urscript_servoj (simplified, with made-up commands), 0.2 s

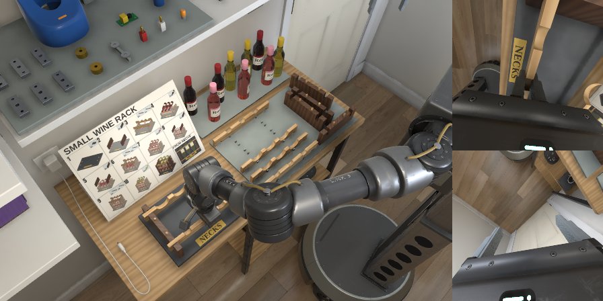R joints 142 54 -141 119 -71 21 -172, 431 -420 291, 0 0 -100, 68 74 0, 110. L joints 94 62 -122 79 -62 8 7, 481 570 67, 0 -1 -100, 98 -18 0, 12. Torso joints 872. Base. Camera 135 903 1216, 34 -42 -84, -78 -62 0
right: servoj([2.4761, 0.9377, -2.4684, 2.0778, -1.2390, 0.3730, -2.9964])
right: rq_move(0)
left: servoj([1.6458, 1.0895, -2.1330, 1.3817, -1.0892, 0.1336, 0.1300])
left: rq_move(227)
set_torso([0.872])
set_base([0.000, 0.000, 0.0000])

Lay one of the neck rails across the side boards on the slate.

left: servoj([1.6346, 1.0906, -2.1327, 1.3793, -1.0743, 0.1245, 0.1285])
left: rq_move(230)
set_base([0.000, 0.000, 0.0001])
